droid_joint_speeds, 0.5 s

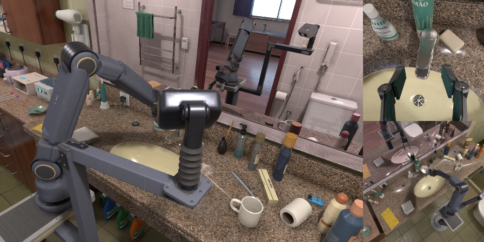R joints 50 18 37 117 -143 -14 -63, 589 -75 1084, 65 14 -75, 20 -98 -1, 58. Camera -128 -589 1594, 74 46 -49, 56 -82 6

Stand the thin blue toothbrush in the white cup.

[-0.14, 0.20, -0.68, -0.46, -0.11, -0.52, -0.13, 0.40]
